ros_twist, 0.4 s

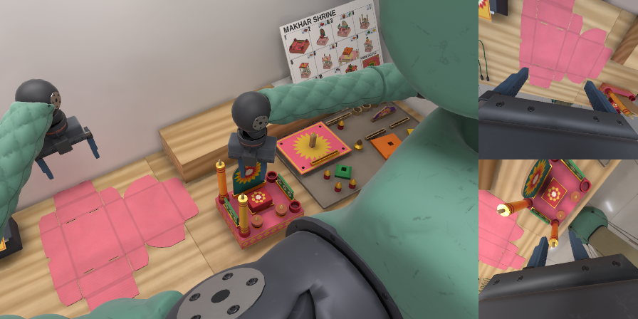R 536 -68 281, 0 0 -100, -70 -71 0, 41. L 809 304 317, 0 0 -100, 0 -100 0, 110. Base. Camera 6 294 1043, 57 -35 -74, -56 -83 -4

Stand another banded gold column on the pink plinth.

right_twist: {linear: {x: 0.063, y: -0.240, z: -0.007}, angular: {x: 0.00, y: 0.00, z: 0.00}}
right_gripper: {position: 0.041}
left_twist: {linear: {x: -0.001, y: -0.004, z: 0.002}, angular: {x: 0.00, y: 0.00, z: 0.00}}
left_gripper: {position: 0.110}
cmd_vel: {linear: {x: 0.000, y: 0.000}, angular: {z: 0.000}}
